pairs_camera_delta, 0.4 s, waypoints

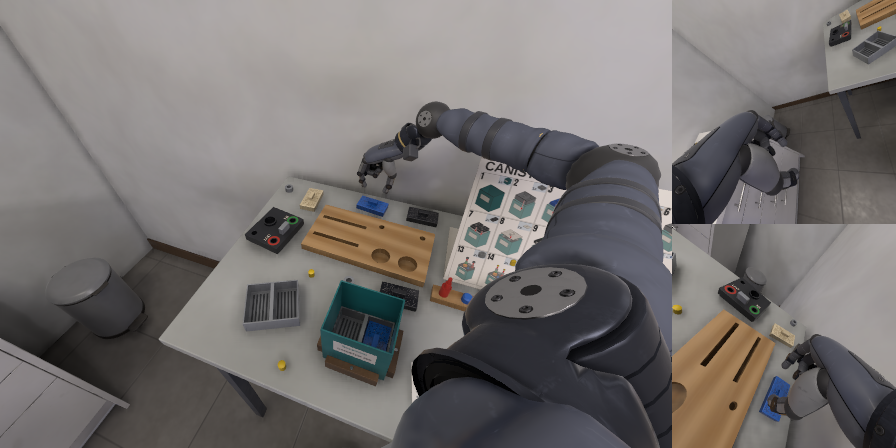R 102 -100 767, 0 70 71, -91 -30 29, 27, tips 15 17 125, 15 76 125, 7 44 74, -10 41 66, -22 39 59. L -499 273 191, 0 70 72, 15 71 -69, 22, tips 15 -21 124, 15 -73 125, 6 -43 74, -10 -41 66, -21 -39 59. Base. Head -40 46. Camera 619, 0 -70 -72

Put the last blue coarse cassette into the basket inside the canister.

R: position x=+11 y=+5 z=+96 rotation rx=+0.5 ry=+1.4 rz=+1.1 grip=-1 thumb thumb_x=+0 thumb_y=+0 thumb_z=+0 index index_x=+0 index_y=+0 index_z=+0 ring ring_x=+0 ring_y=+0 ring_z=+0 little little_x=+0 little_y=+0 little_z=+0 | L: position x=+0 y=+0 z=+0 grip=-1 thumb thumb_x=+0 thumb_y=+0 thumb_z=+0 index index_x=+0 index_y=+0 index_z=+0 middle middle_x=+0 middle_y=+0 middle_z=-1 ring ring_x=+0 ring_y=+0 ring_z=+0 little little_x=+0 little_y=+0 little_z=+0 | base forward=+0 left=+0 turn_left=+0.0 | head pan=+0.1 tilt=-0.1
